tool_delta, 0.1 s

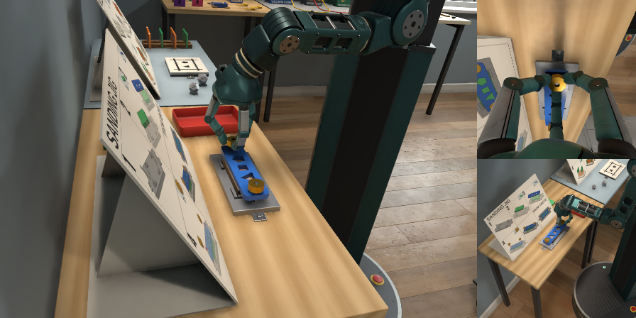R 22 375 706, 1 100 0, 98 -1 -18, 21, tips 0 -19 151, 18 10 151, -15 9 150. Base. Camera 432, 5 51 86, 100 -9 0

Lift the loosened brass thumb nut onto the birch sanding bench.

R501499499501500469498t500529482i462478469m533482474 B500500500
